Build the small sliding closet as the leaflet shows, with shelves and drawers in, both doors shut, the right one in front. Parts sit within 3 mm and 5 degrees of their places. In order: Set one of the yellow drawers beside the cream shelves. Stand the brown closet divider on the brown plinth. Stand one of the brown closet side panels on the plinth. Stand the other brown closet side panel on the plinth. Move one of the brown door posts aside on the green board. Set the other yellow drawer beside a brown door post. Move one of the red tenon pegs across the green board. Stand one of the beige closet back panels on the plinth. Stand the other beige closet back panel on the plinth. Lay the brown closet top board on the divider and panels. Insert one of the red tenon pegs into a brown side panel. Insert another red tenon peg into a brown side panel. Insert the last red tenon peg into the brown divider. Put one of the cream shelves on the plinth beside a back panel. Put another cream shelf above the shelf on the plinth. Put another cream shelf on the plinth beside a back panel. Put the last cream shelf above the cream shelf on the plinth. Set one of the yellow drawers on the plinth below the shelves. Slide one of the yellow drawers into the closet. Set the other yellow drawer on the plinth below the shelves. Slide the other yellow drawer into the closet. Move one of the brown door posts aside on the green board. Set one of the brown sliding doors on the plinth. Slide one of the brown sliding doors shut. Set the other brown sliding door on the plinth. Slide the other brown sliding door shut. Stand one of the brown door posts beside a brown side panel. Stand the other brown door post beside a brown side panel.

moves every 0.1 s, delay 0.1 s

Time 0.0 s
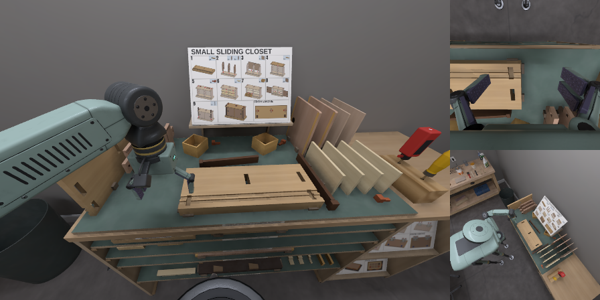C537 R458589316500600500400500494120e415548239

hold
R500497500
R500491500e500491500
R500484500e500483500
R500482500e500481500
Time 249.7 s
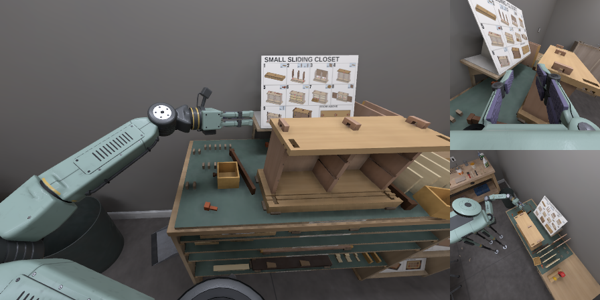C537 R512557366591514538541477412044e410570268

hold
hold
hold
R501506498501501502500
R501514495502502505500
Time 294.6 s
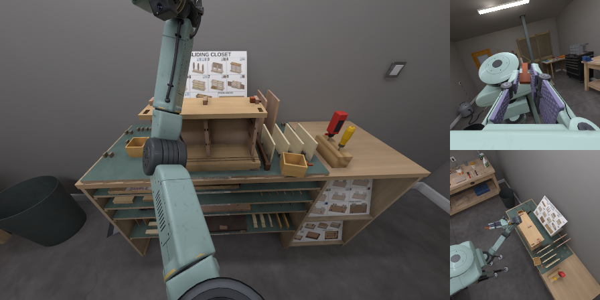C537 R461482314480487403405527516021e464568329

R464508526503519496500e538501513
R464507526503519496500e535500509
R464507526503520496500e532497507
R465507525503520496500e529497505
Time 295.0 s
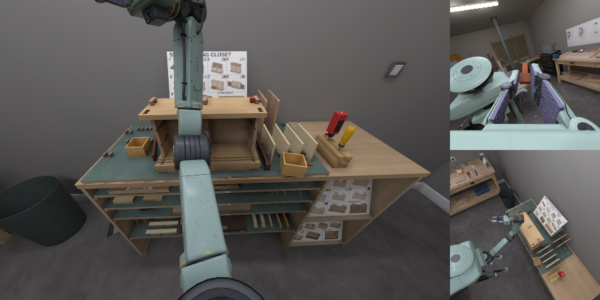C537 R446486326454494412415532542021e478567334

R467509526503519495500e522496503
R469511527504518495500
R475515529506517495500
R483519531507516494500
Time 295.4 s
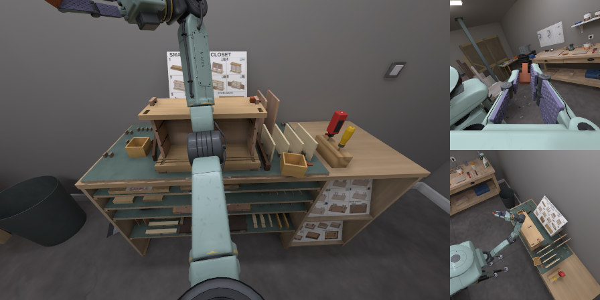C537 R433490337432502426431534564021e485565334

R491525535508515492500e523493500
R498529536509513491500e527492499
R504534538511512490500e530489498
R508537540512511489500e529486496
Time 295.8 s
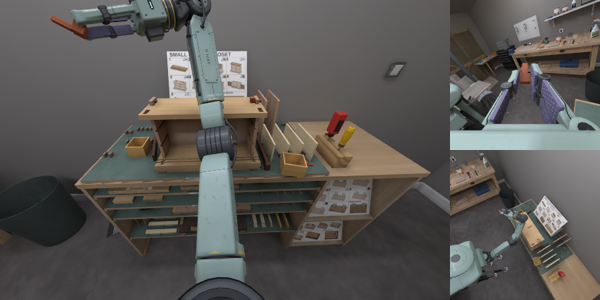C537 R430504354419521445452531582021e496562334

R511538541512510488500e522487495
R512538541512510488500e515490495
R511539541512510489500e515491496
R512540541512510489500e514493497
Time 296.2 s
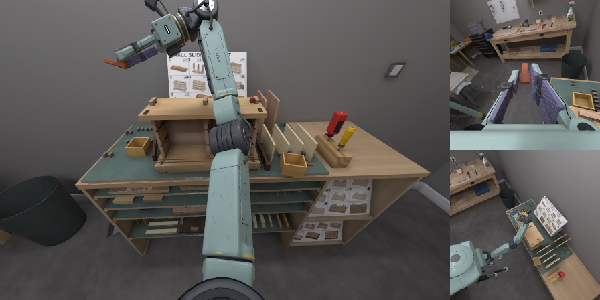C537 R434518369418540459467524591021e504557333

R512539542512511488500
R512537541513511488500
R511538541512510488500
R511537539512510489500
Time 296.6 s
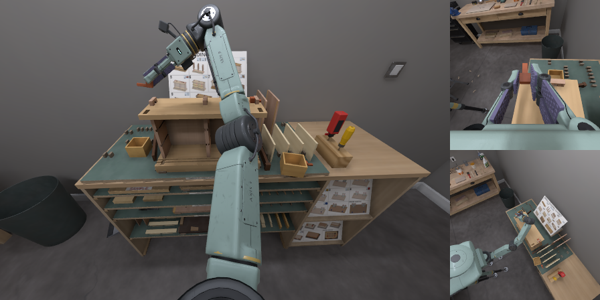C537 R439534387422559480484512598021e507556332

R507531531510508492500
R504524523507506494500
R499517513504503496500
R496511505
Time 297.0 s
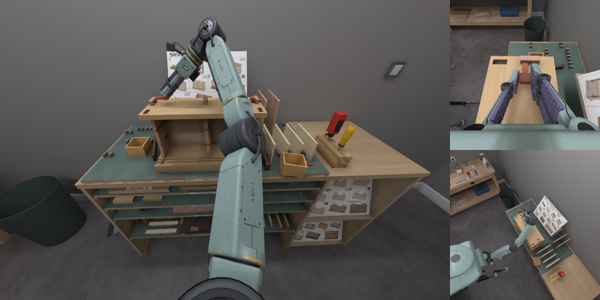C537 R442547399428569496495500600021e509559333

R496507501
R498503500500501500500
R499501500
hold
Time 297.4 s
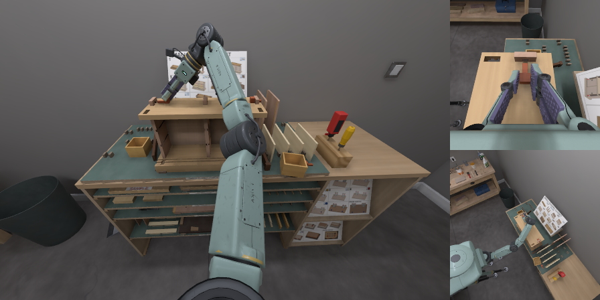C537 R441549399428570497496500600021e509561333

hold
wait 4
R499500500
R498500500500499501500
R496501500
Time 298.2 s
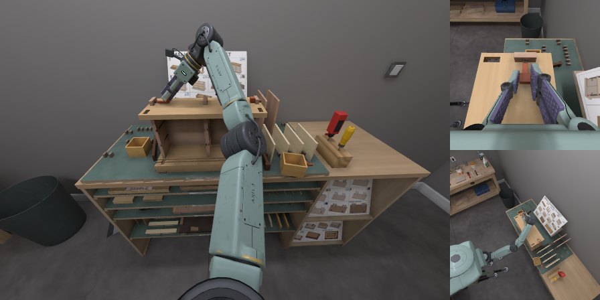C537 R440549399428569496495500600021e509561333

R495501500500500501500
R495501500500500501500
R495500500
R494500500
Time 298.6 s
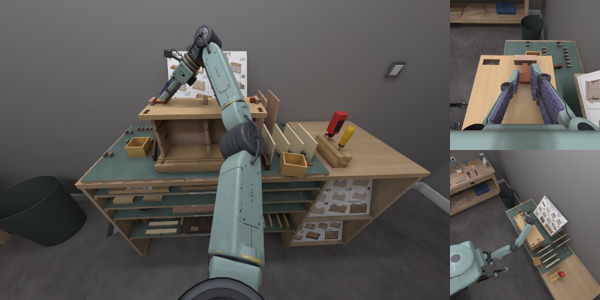C537 R438550399427568496495500600021e508561333

R494500500
R493500500
R493500500
R494499500
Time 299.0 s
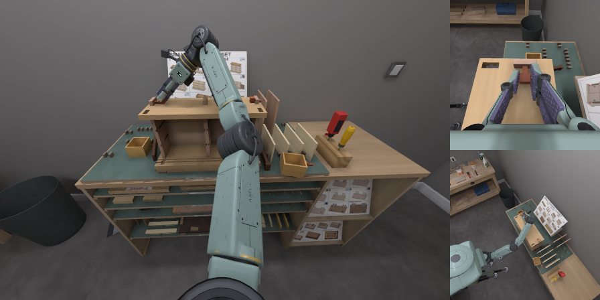C537 R435550399427568496495500600021e507561333

R495499500
R494500499
R494500499
R494500500500500501500
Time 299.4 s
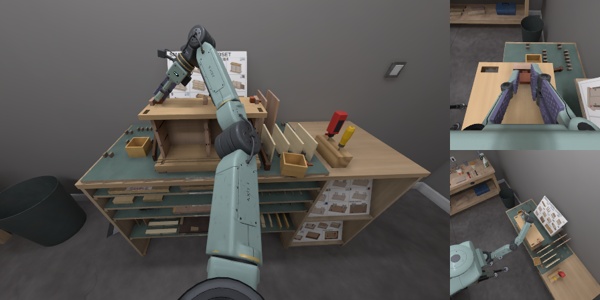C537 R433550399427568496495500600021e505561334

R495500500
R496500500
R497500500
R498500500
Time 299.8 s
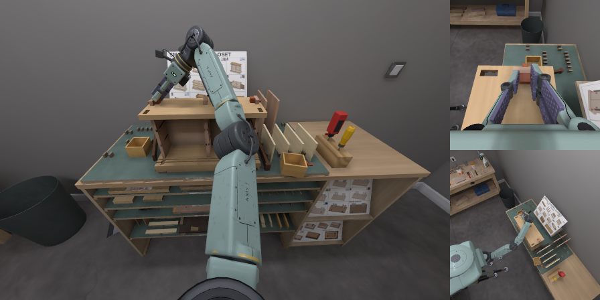C537 R431550399427568496495500600021e504561334

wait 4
R499500500
hold
hold
hold
R499500500500500500515
hold
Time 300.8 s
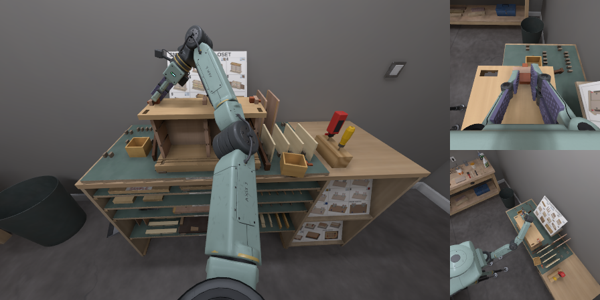C537 R431550399427568496494500600024e504561334

hold
hold
hold
hold
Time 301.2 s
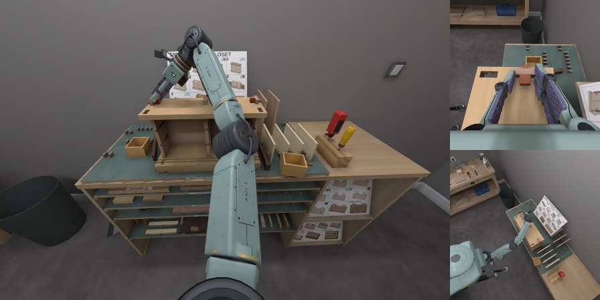C537 R431550399427568496495500600036e504561334

R501499500
R504494500
R508487500500500500515
R514479500500502500500
R520475499499504500500
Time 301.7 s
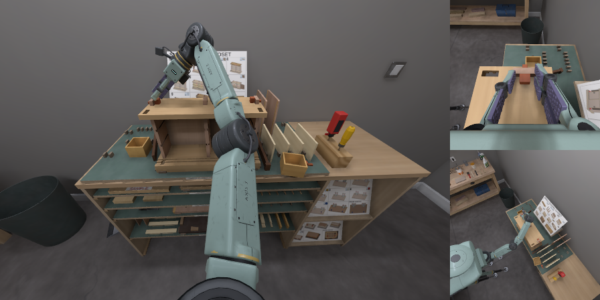C537 R433546399427568496495500600037e503557332

R524479498496509500500
R524487496494513501500
R525494495493516502500
R525496494493517502500
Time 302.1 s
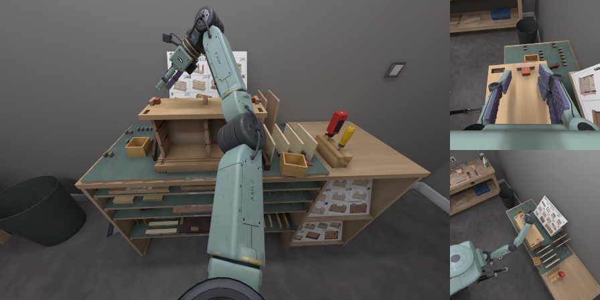C537 R443539398426567503510506599051e514557331

R525496493493517502500e532514497
R525495493493517502500
R526496494493516502500
R525495494493516502500
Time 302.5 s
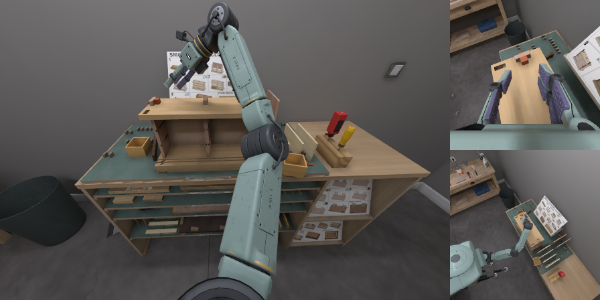C537 R453537395427566515534516593051e527561329

R525495494492516502500
R524496494493516502500
R524497495493516501500
R522497495494514501500
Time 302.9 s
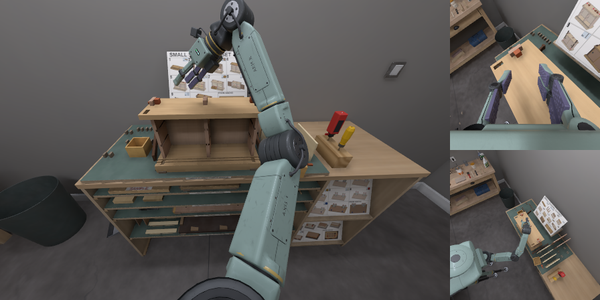C537 R465535393431566528557528577051e537562324

R516497496495510501500
R510498498497507501500
R505499499
hold
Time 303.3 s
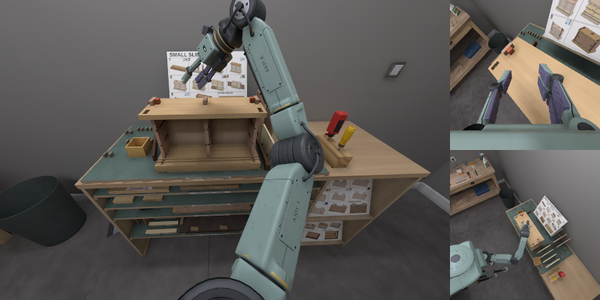C537 R470534392433567532565532569051e541562322

hold
hold
B500499500
B501494500
B502488500
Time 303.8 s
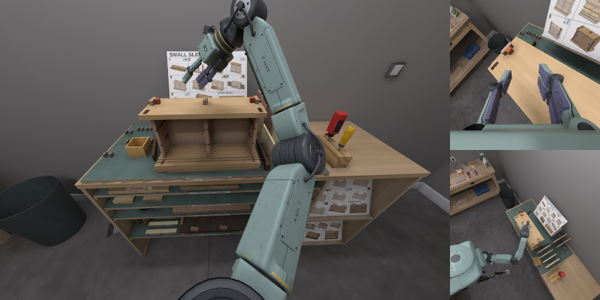C537 R470534391433567532565532569051e542562322

B503481500
B504474500
B505468500
B506465500
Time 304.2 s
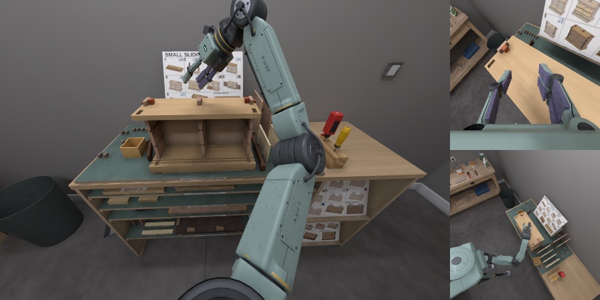C537 R470534391433567532565532569051e543562322

B507462500
B507460500
B507458500
B507458500
